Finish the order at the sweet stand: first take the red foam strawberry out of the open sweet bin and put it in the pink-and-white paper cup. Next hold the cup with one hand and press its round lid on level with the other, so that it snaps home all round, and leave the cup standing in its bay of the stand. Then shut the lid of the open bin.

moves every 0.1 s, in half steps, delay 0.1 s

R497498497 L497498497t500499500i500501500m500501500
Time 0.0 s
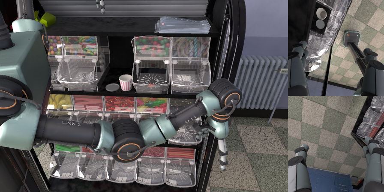C534 R558641372500600500474500596126t500425646i512574647m488574647e486608351 L447548519500600500527500404126t500575645i512426647m488426647e372506493

L501502496501498498500t500491500i500509500m500509500
L510510495501494496500t500488500i500512500m500512500
L522524490502488494500t500489500i500511500m500511500
L536538487503482490500t500491500i500511500m500511500
L548554482502476488500t500493500i500511500m500511500
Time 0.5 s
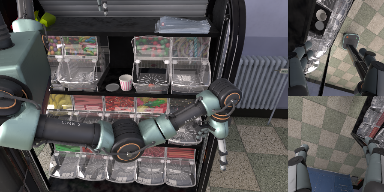C534 R558641372500600500474500596126t500425646i512574647m488574647e486608351 L452554518505600502535500406105t500562646i512440647m488440647e373506494

L554564476501472484500t500494500i500511500m500511500
L558570471500468481500t500494500i500511500m500511500
L557570466498468480500t500494500i500511500m500511500
L549564466495472482500t500493500i500511500m500511500
L538554468494476485500t500492500i500511500m500511500
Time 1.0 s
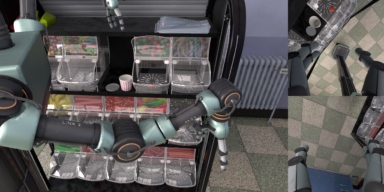C534 R558641372500600500474500596126t500425646i512574647m488574647e486608351 L468572511519598504559492419079t500552646i512456647m488456647e378506495

L527540475494482487500t500491500i500510500m500510500
L516524482497488491500t500491500i500505500m500505500
L506512489497494495500t500491500i500504500m500504500
Lt500491500
Lt500498499i500505499m500505499
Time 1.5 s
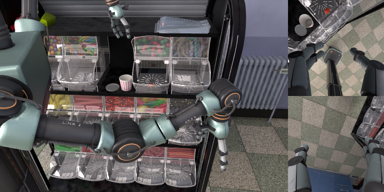C534 R558641372500600500473500596126t500425646i512574647m488574647e486608351 L473579507525597503566485426059t500541646i512465647m488465647e380507496

Lt500489498i500511498m500511498
Lt500496499i500503499m500503499
Lt500498500i500497500m500497500
Li500494501m500494501
L496496494
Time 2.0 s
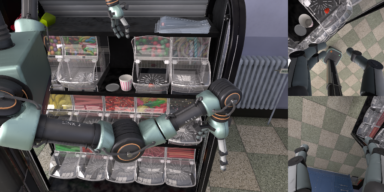C534 R558641372500600500474500596126t500425646i512574647m488574647e486608351 L473579507525597502566485426049t500534645i512468646m488468646e380507496

hold
L497496497
hold
hold
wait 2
L499502496499498497500
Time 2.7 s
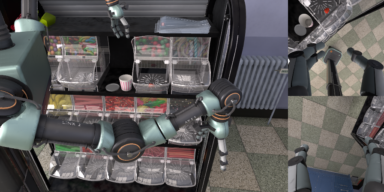C534 R558641372500600500474500596126t500425646i512574647m488574647e486608351 L473579507525597502566485426051t500535645i512466647m488466647e380507496

L502504494495496496500
L506508496491494495500
L508510494490492492500
L511512493489490490500
L514516490485490489500
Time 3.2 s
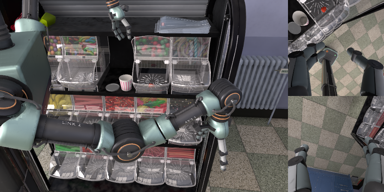C534 R558641372500600500473500596126t500425646i512574647m488574647e486608351 L475582506531595497569475432051t500535645i512466647m488466647e379510500

L514518488481488487500
L517518487477484486500
L520518485475482486500
L522520484473480487500
L525520481467478485500
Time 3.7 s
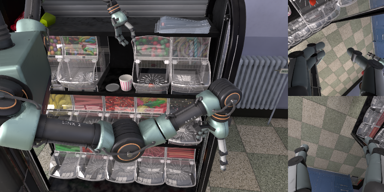C534 R558641372500600500473500596126t500425646i512574647m488574647e486608351 L481586503542589484573456448051t500535645i512466647m488466647e378517507

L526520479465478484500
L526518479463476484500
L526516479459472484500
L526514479454472485500
L526510479452470484500
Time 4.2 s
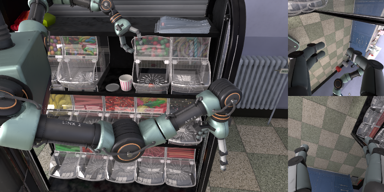C534 R558641372500600500474500596126t500425646i512574647m488574647e486608351 L490592497562570465572432490051t500535645i512466647m488466647e375535519

L526508479450470486500
L525506481446470486500
L524504485443468488500
L521502486439468488500
L518500489438468490500
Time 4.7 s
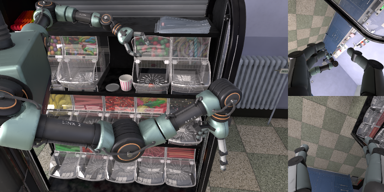C534 R558641372500600500474500596126t500425646i512574647m488574647e486608351 L499593493581540456558434547051t500535645i512466647m488466647e372559526

L516498495435468491500e488596504
L513496498432470490500
R499498497 L510496501430470490500
L508498509429470491500
L503500511429472491500
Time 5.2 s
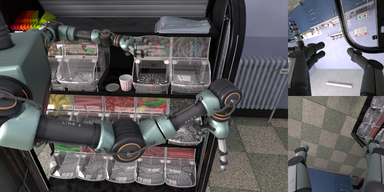C534 R558641372500600500474500596126t500425646i512574647m488574647e486608351 L504592494593510465536470588051t500535645i512466647m488466647e370580526

L499504515425472492500
Re502496501 L496506518425474492500e493600464
L493510521427476491500
L490514524425474490500
L487516525427476491500
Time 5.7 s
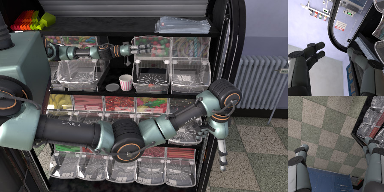C534 R558641372500600500474500596126t500425646i512574647m488574647e486608351 L505595501599484496511542590051t500535645i512466647m488466647e368610515

L484524524428476489500
L482526523430476488500
L479530520432478488500
L476538522432478488500
L474542521436478490500
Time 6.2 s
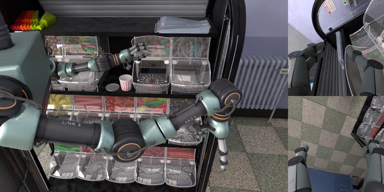C534 R558641372500600500474500596126t500425646i512574647m488574647e486608351 L500603509594482529503589546051t500535645i512466647m488466647e367630498

L474544517438478490500
L470548513440478491500
L469554511442476491500
L468554506448476491500
L468556502450478492500
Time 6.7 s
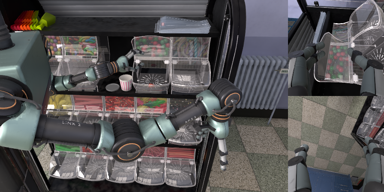C534 R558641372500600500474500596126t500425646i512574647m488574647e486608352 L492618513584497555508600494051t500535645i512466647m488466647e367641481

L468556500454478493500
L467554498457478496500
L468548496461480496500
L471544493467482498500
L473540491471484499500
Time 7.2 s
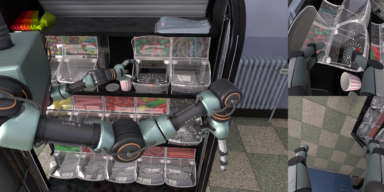C534 R558641372500600500474500596126t500425646i512574647m488574647e486608352 L485632513573515566516591461051t500535645i512466647m488466647e366646469

L476536490473486498500
L480528491478488497500
L484522492482488498500
L485518493487492500500
L489512494492494499500
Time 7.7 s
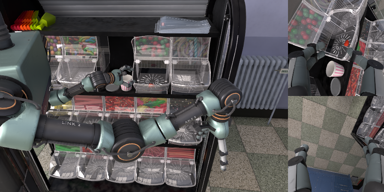C534 R558641372500600500474500596126t500425646i512574647m488574647e486608352 L479641511565529570524580445051t500535645i512466647m488466647e366648459

hold
hold
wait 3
L497498501
hold
L498500499
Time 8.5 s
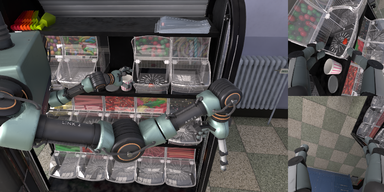C534 R558641372500600500474500596126t500425646i512574647m488574647e486608351 L479642511564530570525579443051t500535645i512466647m488466647e366648458

hold
hold
L499498502496498501500
L504500508491496501500
L510504514485492501500
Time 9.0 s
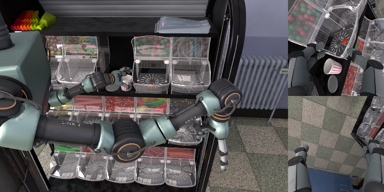C534 R558641371500600500474500596126t500425646i512574647m488574647e486608351 L479642511563532570525578442051t500535645i512466647m488466647e366648458

L514508521479488501500
L518508527474484502500
L522510530472480503500
L525510532468480502500
L526512530467480504500
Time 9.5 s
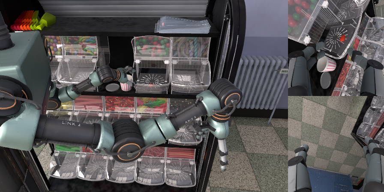C534 R558641372500600500474500596126t500425646i512574647m488574647e486608351 L483645517554547570532565431051t500535645i512466647m488466647e378648467

L526512530469480505500
L530512531469478505500
L530514531471478505500
L530514531471478505500
L532518531468480506500
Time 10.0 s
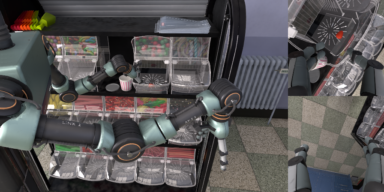C534 R558641372500600500474500596126t500425646i512574647m488574647e486608352 L491650526539568562545545423051t500535645i512466647m488466647e397644478

L534520532468480506500
L531524533471478505500
L531526533471480505500
L531528535468480506500
L531530535469480505500
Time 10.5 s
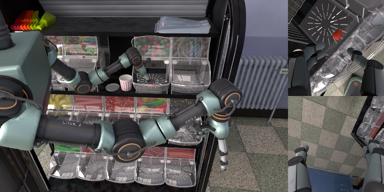C534 R558641372500600500474500596126t500425646i512574647m488574647e486608351 L501658536522587544559523423051t500535645i512466647m488466647e418632487

L527530534471480505500
L524530531473482506500
L518526527476484503500
L514520521480486502500
L506512513487490502500
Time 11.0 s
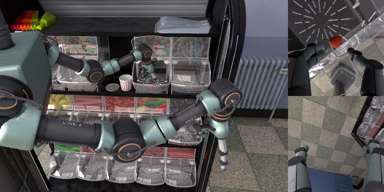C534 R559641372500600500473500596126t500425646i512574647m488574647e486609351 L508667544512597522572507431051t500535645i512466647m488466647e432618492

L503506503494496500500
L498502499498498499500
hold
L496496499
hold
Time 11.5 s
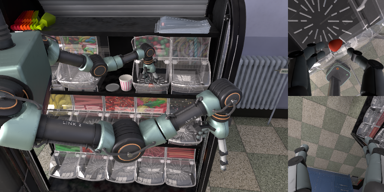C534 R558641372500600500473500596126t500425646i512574647m488574647e486609351 L509668546511598518574504433051t500535645i512466647m488466647e434615493

L499498497
L498504499500498500500
L497510501499494502500
L497518503497490501500
L498524506497490501500
L496528505499492502500
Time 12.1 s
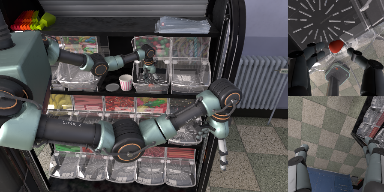C534 R558641372500600500474500596126t500425646i512574647m488574647e486609351 L509671547509598518577504436051t500535645i512466647m488466647e436613493

L497524501499494502500
L496518499
L497508497
hold
hold
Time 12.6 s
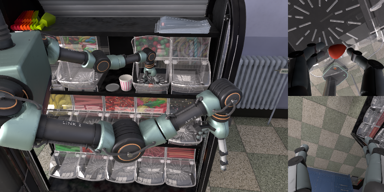C534 R558641371500600500474500596126t500425646i512574647m488574647e486609351 L509677548508598517579504439051t500534645i512466647m488466647e439609493

hold
Lt500497501i500504500m500504500
Lt500489500i500512500m500512500
hold
Lt500488500i500512500m500512500
Lt500497500i500501500m500501500
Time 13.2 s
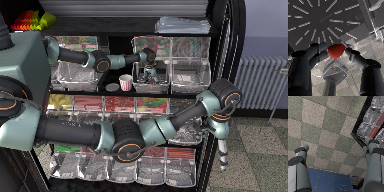C534 R558641371500600500474500596126t500425646i512574647m488574647e486608351 L509677548508598517579504439034t500526645i512476647m488475647e439609493

Lt500496499i500503499m500504499
Lt500495499i500503499m500505499
hold
hold
L495502496
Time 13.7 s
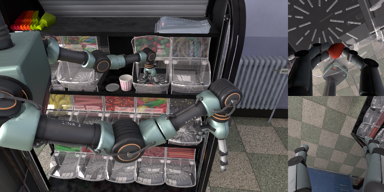C534 R558641371500600500474500596126t500425646i512574647m488574647e486608351 L509677548508598517579504439030t500524645i512479646m488477646e439609493

L493496496
L492486493500502500500
L491474489501504498500
L488464479503506499500t500497499
L483456469503510499500
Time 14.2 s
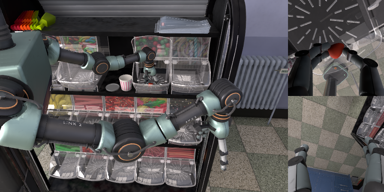C534 R559641372500600500473500596126t500425646i512574647m488574647e486609351 L509674547508598517579504438028t500524646i512479646m488477647e437613493

L478452459501514498500
L472450451501516496500
L463446446504518495500
L455444445504520495500
L446444446504522495500
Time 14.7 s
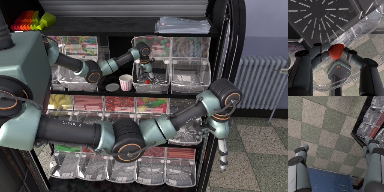C534 R558641372500600500474500596126t500425646i512574647m488574647e486608351 L502660534514597518569504427028t500524645i512479646m488477647e421627492

L437446450504524493500t500496499m500504499
L427454459506524494500
L421464470506524496500
L423474483506524496500
L428484495505524497500
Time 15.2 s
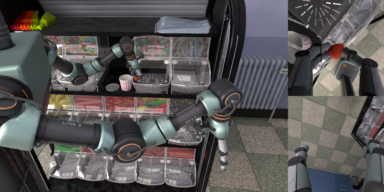C534 R558641372500600500474500596126t500425646i512574647m488574647e486608351 L484649524524595520551505414028t500523645i512479646m488478647e396628503

L437498511507522498500
L448510525507520498500
L458522539507520498500t500497499m500503499
L465528554508522496500
L476532566506522496500
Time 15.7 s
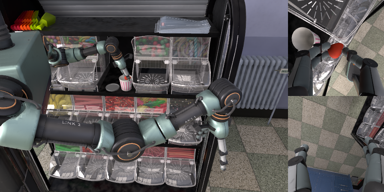C534 R558641372500600500474500596126t500425646i512574647m488574647e486608351 L471651529529593522535511407028t500523645i512479646m488478647e375610516

L479536575506522494500
L481536582506522494500
L481530584504520493500
L479520577502518492500
L478512567504514495500
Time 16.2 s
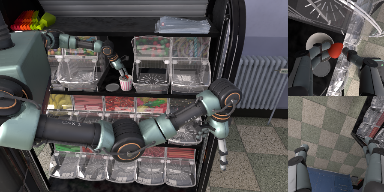C534 R558641372500600500474500596126t500425646i512574647m488574647e486608351 L466661550538591519516514402028t500523645i512479646m488478646e367588524

L483504547503510497500
L487500525501506498500
L491496510
hold
hold
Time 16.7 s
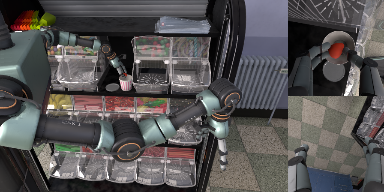C534 R558641372500600500473500596126t500425646i512574647m488574647e486608351 L462663562542589517508515401028t500523645i512479646m488478646e367584524

hold
hold
hold
L494496494
L494496492
hold
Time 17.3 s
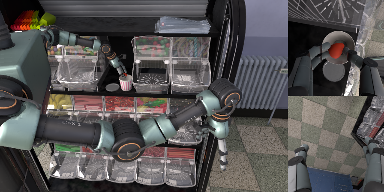C534 R558641372500600500474500596126t500425646i512574647m488574647e486608351 L462663561542589517508515401028t500523645i512479646m488478646e368583525

hold
hold
L494496498496502499500
L494498500493504496500
L496504501489506494500
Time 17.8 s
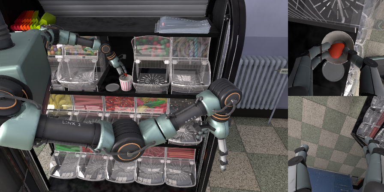C534 R558641372500600500474500596126t500425646i512574647m488574647e486608351 L462663561543589514507512401028t500523645i512479646m488478646e368583525

L497510501485508493500
L500514500485508493500
L500516500489506494500
L501512496492504498500t500499500i500500499m500501500
L499506496t500502500i500496500m500498500
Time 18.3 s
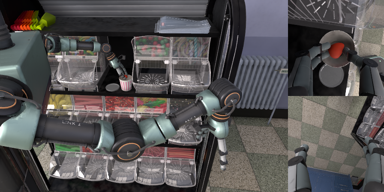C534 R558641372500600500473500596126t500425646i512574647m488574647e486608351 L463668562548588501501501400028t500524645i512479646m488478646e368596521

L499502496t500504500i500494500m500496500
Lt500504500i500494501m500496500
L497496497
Li500498500
hold
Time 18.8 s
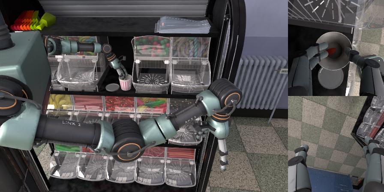C534 R558641372500600500474500596126t500425646i512574647m488574647e486608351 L463668562547588501501501400038t500528646i512473647m488473647e369598521

hold
hold
hold
hold
L496492499
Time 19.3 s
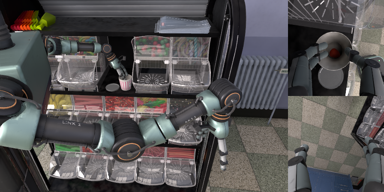C534 R558641372500600500474500596126t500425646i512574647m488574647e486608351 L463668562547588501501501400038t500528646i512473646m488473647e369598521

L496488499
L494482498
L495478496503500499500
L497476495504496499500
L501478492504492499500t500504500i500496500m500495500
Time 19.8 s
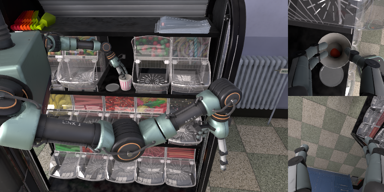C534 R558641372500600500473500596126t500425646i512574647m488574647e486608351 L463664562548588503502502400038t500528646i512473646m488473647e368591523

L506484489506488500500t500513500i500487500m500487500
L506490489508486501500t500504500i500496500m500496500
L502494488510482503500t500509500i500491500m500491500
L496498486506478506500t500503500i500497500m500497500
L488500486504478508500t500512500i500488500m500488500
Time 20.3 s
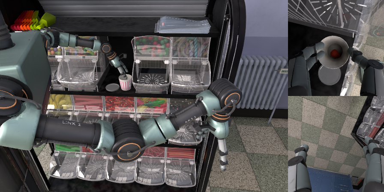C534 R558641372500600500474500596126t500425646i512574647m488574647e486608351 L465663560545588515515509402056t500537646i512464646m488464647e367587524

L479500487501478509500t500503500i500497500m500497500
L473502487498476512500t500510500i500490500m500490500
L469504486496476513500t500503500i500496500m500496500
L467508485492476512500t500511500i500488500m500488500
L466512489490476511500t500504500i500496500m500496500
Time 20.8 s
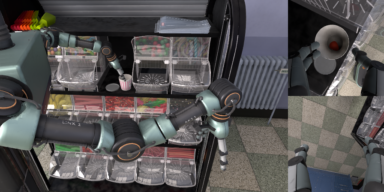C534 R558641372500600500474500596126t500425646i512574647m488574647e486608351 L459664557532592522535510407076t500547646i512454647m488454647e367586524

L465516493491476510500t500511500i500490500m500489500
L463520498489476509500t500503500i500497500m500497500
L461524502489476507500t500511500i500489500m500489500
L460528506489476507500t500503500i500498500m500498500
L461530510492476506500t500509499i500490499m500491499
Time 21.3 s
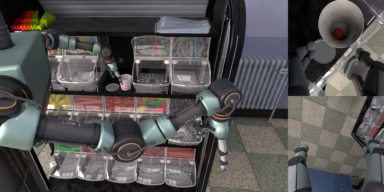C534 R558641372500600500473500596126t500425646i512574647m488574647e486608351 L449672558518597517557504418101t500560646i512442647m488442647e366591523

L464530513492474504500t500508499i500491499m500492499
L465528516492474504500i500492500
L467526518495474503500i500496500m500495500
L474522517497478501500
L479518514497480501500
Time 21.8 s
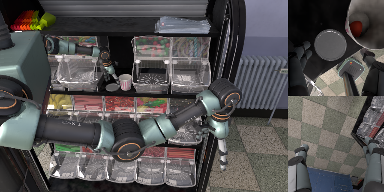C534 R558641372500600500473500596126t500425646i512574647m488574647e486608351 L441680563512598515574501433117t500567645i512433647m488433647e366597520

L484510510498486499500
L489502507498490499500
hold
L497498497
hold
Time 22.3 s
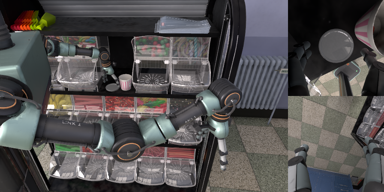C534 R558641372500600500474500596126t500425646i512574647m488574647e486608351 L439682565511598514579500439118t500568645i512433647m488433647e366599520

hold
L499500497
L499504497
L496512499
L496516499502498501500
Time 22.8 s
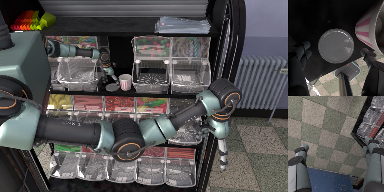C534 R558641372500600500474500596126t500425646i512574647m488574647e486608351 L439684565511598514579500439118t500568645i512433647m488433647e366602519

L499518497
L499516497
L497512497
L497506495
L497502497
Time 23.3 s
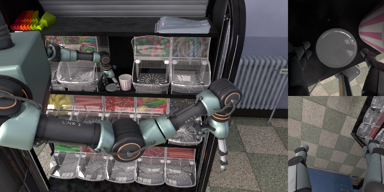C534 R558641372500600500474500596126t500425646i512574647m488574647e486608351 L439689565510598515580501440118t500568645i512433647m488433647e367607517

hold
hold
L499498497t500494500i500504500m500504500
Lt500487500i500512500m500512500
Li500512500
Lt500491500i500511500m500513500
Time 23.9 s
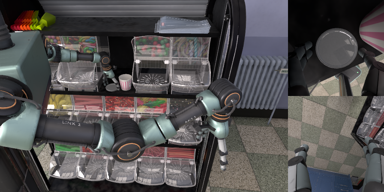C534 R558641372500600500474500596126t500425646i512574647m488574647e486608351 L439689565510598515580501440104t500560645i512440647m488437646e367608516

Lt500499501i500501500m500506501
Lt500508500m500507500
Lt500503501i500503501m500503501
Lt500498501i500506501m500506501
Lt500493501i500508500m500507501
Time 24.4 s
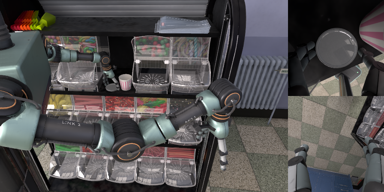C534 R558641372500600500473500596126t500425646i512574647m488574647e486608351 L439689565510598515580501440101t500562646i512444647m488444646e367608516

Li500506500
Li500506500m500507501
Lt500494500i500506500
Li500507500m500507500
hold
Lm500507501
L499498497
hold
